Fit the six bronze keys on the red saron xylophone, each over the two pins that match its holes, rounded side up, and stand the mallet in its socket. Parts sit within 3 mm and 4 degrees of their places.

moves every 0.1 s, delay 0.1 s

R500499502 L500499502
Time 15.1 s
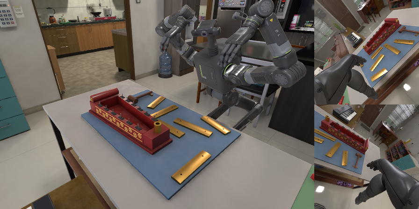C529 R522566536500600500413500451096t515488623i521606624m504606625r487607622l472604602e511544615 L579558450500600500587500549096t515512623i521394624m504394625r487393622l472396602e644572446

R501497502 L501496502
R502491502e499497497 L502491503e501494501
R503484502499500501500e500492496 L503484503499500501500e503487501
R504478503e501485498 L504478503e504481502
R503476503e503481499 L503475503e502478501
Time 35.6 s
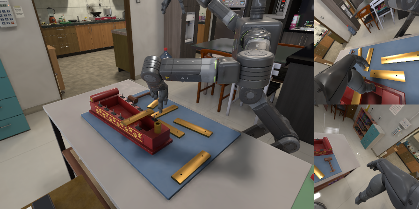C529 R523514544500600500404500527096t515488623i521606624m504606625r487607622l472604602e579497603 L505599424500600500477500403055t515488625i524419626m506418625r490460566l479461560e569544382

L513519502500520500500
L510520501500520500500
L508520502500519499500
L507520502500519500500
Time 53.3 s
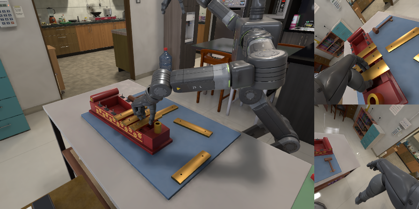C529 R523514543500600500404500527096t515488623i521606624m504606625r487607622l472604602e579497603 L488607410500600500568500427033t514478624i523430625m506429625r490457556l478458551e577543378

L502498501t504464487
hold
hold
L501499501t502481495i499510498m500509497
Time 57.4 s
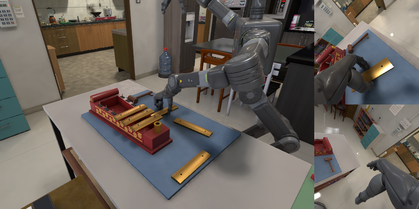C529 R523514544500600500404500527096t515488623i521606624m504606625r487607622l472604602e579497603 L508626462500600500564500423046t515484625i523423626m506422625r490460566l479461560e565547384

Li501500500
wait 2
Lt500494500i500506500m500506500
L501500500t500489500i500512500m500511500
Lt500491499i500505499m500504499r500500499
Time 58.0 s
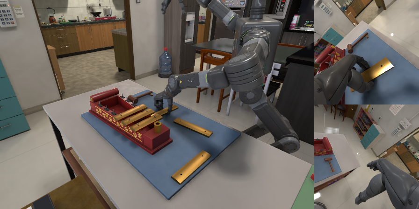C529 R523514544500600500404500527096t515488623i521606624m504606625r487607622l472604602e579497602 L508627462500600500564500423045t515484625i524423626m506424626r490460566l479461560e565547384

L501500500t502474493i499512497m500510496r500500497l501499498
Lt504460484i498518494m500517492
Lt505458482i497521493m499519492r500500497l501500497
L500499501t505458482i497524493m499522492r500500497l500500497
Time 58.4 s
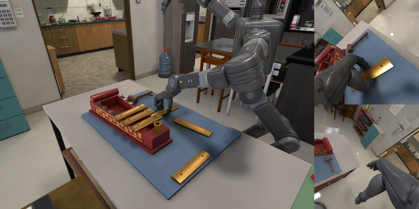C529 R523514543500600500404500527096t515488623i521606624m504606625r487607622l472604602e579497602 L508627461500600500564500423033t515477624i524429625m507429625r490460564l479460558e565547384

L500497501r500500497
L500486501r500500497l500500498
L500472501i497523493r500500497l501499498
L500453501t504461484i497521493m499519492l501499498
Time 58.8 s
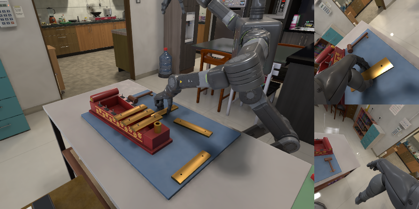C529 R523514544500600500404500527096t515488623i521606624m504606625r487607622l472604602e579497602 L508626461500600500564499423033t515477624i524429626m506429625r490460560l479461555e565547384

L500440501500499500500t504464486i498519494m499518493r500499498l500499498
L494436498t503467488i498518495m499517494
L484442494500499500500t503468489i498517495m500516494r499499498l500499498
L468460487500499500500t503469489m500515494r499499499
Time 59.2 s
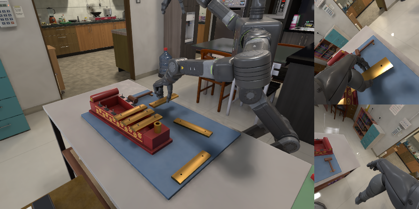C529 R523514544500600500404500527096t515488623i521606624m504606625r487607622l472604602e579497603 L507606461500600500565500424033t515477624i524429626m506429625r490459558l479459552e569544382

L454477482i498516495l500499499e483493508
L446491478500499500500t502470490r500498499
L444496477t503468489i498517495m499516494
L446499478500498501500t503465487i498519495m499517493
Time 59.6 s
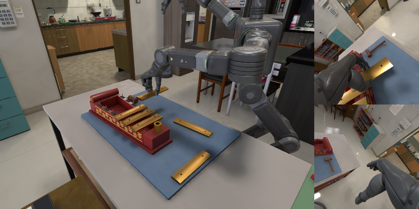C529 R523514543500600500404500527096t515488623i521606624m504606625r487607622l472604602e579497603 L491596454500600500566500425033t515477624i523429625m507429625r490458556l478458551e564541384

L447499478m499518493
L449500479
L454502480499499501500
L468506486
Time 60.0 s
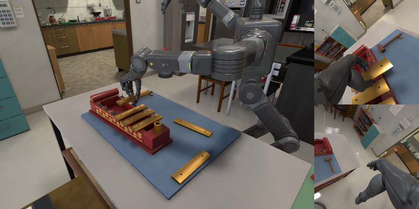C529 R523514543500600500404500527096t515488623i521606624m504606625r487607622l472604602e579497603 L467597444500600500567500426033t515477624i524429626m506429625r490457556l478458551e550543394

L482508492
L495505498
hold
L502496501500499500500
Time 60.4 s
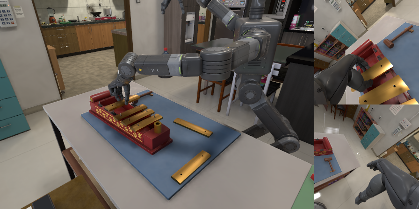C529 R522514544500600500404500527096t515488623i521606624m504606625r487607622l472604602e579497603 L459601441500600500567500426033t515477624i524429626m506429625r490457556l478458551e547544397

Lt503466488i498518495m499517493
hold
L501498501500500501500
L501501501
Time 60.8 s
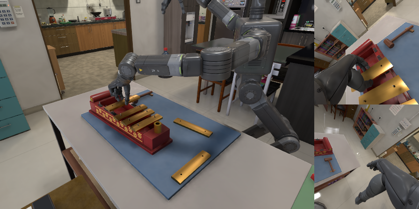C529 R523514544500600500404500527096t515488623i521606624m504606625r487607622l472604602e579497603 L459601441500600500568500427033t515477624i523429626m506429625r490457556l478458551e547544398

L502503500
L502503500
L502504501
L501506501
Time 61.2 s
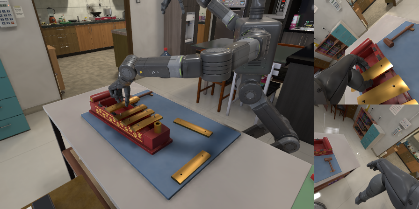C529 R523514543500600500404500527096t515488623i521606624m504606625r487607622l472604602e579497603 L459603441500600500568500427033t515477624i523429626m505429625r490457556l478458551e547546397

L501507501e498501502
L501508501e498501502
L502505501e499501501
L502501501e499501501
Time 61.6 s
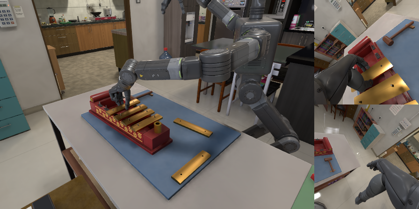C529 R523514544500600500404500527096t515488623i521606624m504606625r487607622l472604602e579497603 L459607441500600500568500427033t515477624i523429626m505429625r490457556l478458551e547546398

hold
hold
hold
L501500501t502473492i499514497m500513496
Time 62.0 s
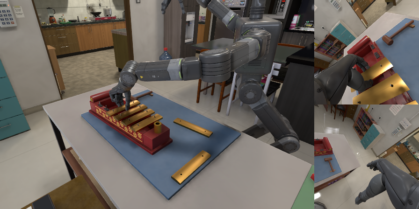C529 R523514544500600500404500527096t515488623i521606624m504606625r487607622l472604602e579497603 L459608441499600500568500427034t515478625i524429626m506429625r490457556l478458551e547546398

Lt500491498i500505499m500505499
Lt500501500i500499500m500499500
Lt500501500i500498500m500499500
Lt500501500i500498500m500498500
L502498500t500501500i500498500m500498500
L502489500t500506500i500495500m500494500r500501501l500501501
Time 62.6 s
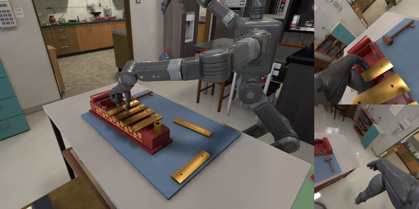C529 R523514544500600500404500527096t515488623i521606624m504606625r487607622l472604602e579497603 L459608441500600500568500427039t515480625i524427626m506427626r490457556l478458551e546546398

L503477498r500501502l500500503
L512467490t500503500i500498500r500502506l501502505
L523466479m500501500r500501504l500501503
L532475468t500499500l501502504
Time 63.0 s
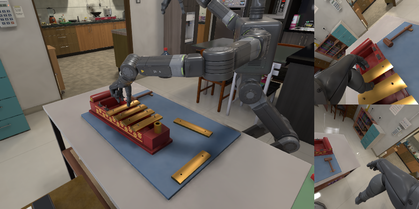C529 R522514544500600500404500527096t515488623i521606624m504606625r487607622l472604602e579497603 L462600438500600500568500427048t515485625i524422626m506421626r490459560l478460555e548544396

L538487463m501501500r500500502l501501504
L540496460t500499500l501501503
L541499460r500500502l500500502
L540499461r500500502
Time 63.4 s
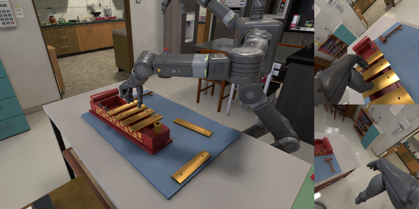C529 R523514543500600500404500527096t515488623i521606624m504606625r487607622l472604602e579497603 L478595421499600500568501427046t515484625i524423626m507423626r490459563l479461559e568543382

L540499461r500500502
L540498461r500500502
L540499460
Re500499499 L540499460e541502490
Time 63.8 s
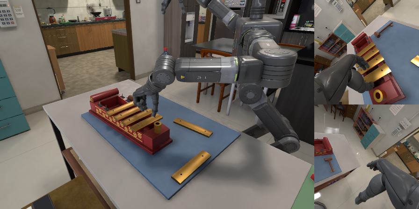C529 R523514544500600500404500527096t515488623i521606624m504606625r487607622l472604602e579497603 L494595405499600500568501427046t515484625i524423626m507423626r490459566l479461560e585541376

L540499461
L540500461
L540503461
L538510462
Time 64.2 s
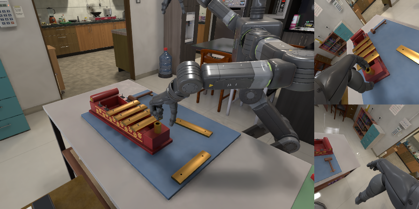C529 R523514543500600500404500527096t515488623i521606624m504606625r487607622l472604602e579497603 L508596391499600500568501427046t515484625i524423626m507423626r490459566l479461560e597542374

L536517464
L533527466
L529532470
L525535474
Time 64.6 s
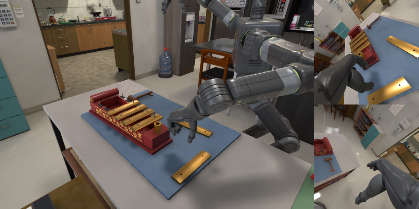C529 R523514543500600500404500527096t515488623i521606624m504606625r487607622l472604602e579497603 L523606375499600500568501427046t515484625i524423626m507423626r490459566l479461560e611543373

L522534478
L515528486
L508520493
L502509499
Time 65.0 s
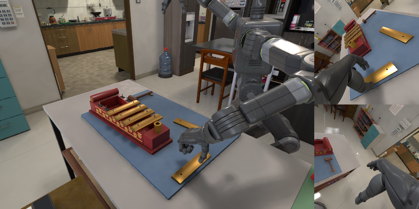C529 R523514543500600500404500527096t515488623i521606624m504606625r487607622l472604602e579497603 L530617368499600500568501427046t515484625i524423626m507423626r490459566l479461560e612545374

hold
L499499501
hold
hold
L500506501
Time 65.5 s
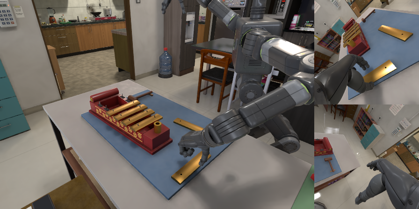C529 R523514543500600500404500527096t515488623i521606624m504606625r487607622l472604602e580497603 L530619368499600500568500427046t515484625i524423626m507423626r490459566l479461560e612545374

L500513502
L499517502500499499500
L499515501
L500511500
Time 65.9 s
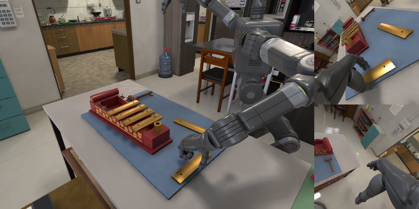C529 R523514543500600500404500527096t515488623i521606624m504606625r487607622l472604602e579497603 L530624368500600500568500427046t515484625i524423626m507423626r490459566l479461560e610546373

L501508501
hold
L500501501
hold
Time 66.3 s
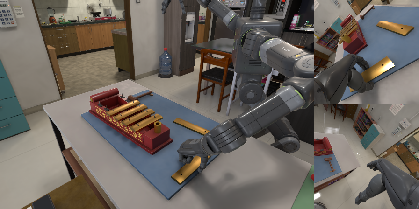C529 R523514543500600500404500527096t515488623i521606624m504606625r487607622l472604602e579497603 L530627368500600500569500427046t515484625i524423626m507423625r490459566l479461560e609547373

hold
L500500501t500497500i500504500m500503500
Lt500491500i500509500m500508500
Lt500494500i500506500m500505500
Lt501489498i499507499m500505499r500500499l500500499
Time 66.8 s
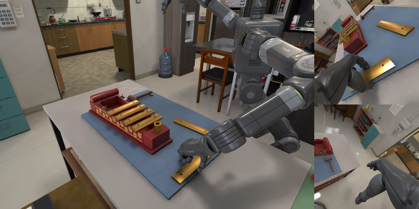C529 R523514543500600500404500527096t515488623i521606624m504606625r487607622l472604602e579497603 L530627368500600501569501427038t515480625i524425626m507428625r490459566l479461560e609547373

Lt502473491i498514496m499511495r500500497l501500497
L501500500t504459483i498521494m499519492
Lt505459482i498521493m499520491r500500497l501499497
L500497501t505458482i498523493m499523491r500500497
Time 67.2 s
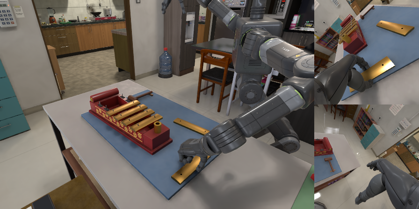C529 R523514543500600500404500527096t515488623i521606624m504606625r487607622l472604602e579497603 L530627368500600500569500427033t515476624i524428625m506428625r490459563l479461557e609547373

L499487502l500500498
L497475505r500500497l500500498
L487461514m499522491l500500498
L480453523t504460483i497520494m499521492r500499497l500499498e500496500
